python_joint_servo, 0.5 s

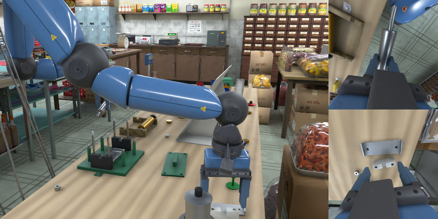R joints 18 28 53 0 -81 -92, 565 -370 879, 0 0 -100, 96 -26 0, 80. L joints 30 -12 111 0 -98 -135, 323 359 920, 0 1 -100, -97 25 0, 31. Torso joints 829. Base. Camera 285 -912 1273, 23 93 -28, 97 -24 1
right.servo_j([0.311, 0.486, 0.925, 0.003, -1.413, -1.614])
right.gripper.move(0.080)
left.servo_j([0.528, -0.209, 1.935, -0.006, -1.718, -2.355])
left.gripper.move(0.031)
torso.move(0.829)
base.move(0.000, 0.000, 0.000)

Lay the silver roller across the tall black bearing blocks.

right.servo_j([0.310, 0.529, 0.754, 0.003, -1.283, -1.612])
left.servo_j([0.529, -0.210, 1.941, -0.005, -1.723, -2.356])
left.gripper.move(0.000)
